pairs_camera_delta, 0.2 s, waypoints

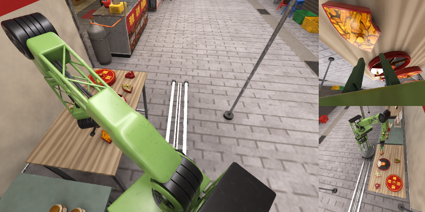R -385 133 1080, 6 21 98, -99 -11 9, 39. Base. Camera 1782, 0 -66 -75

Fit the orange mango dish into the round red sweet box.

position x=-8 y=+34 z=-26 rotation rx=+0.0 ry=+6.7 rz=+6.8 | base forward=+0 left=+0 turn_left=+0.0
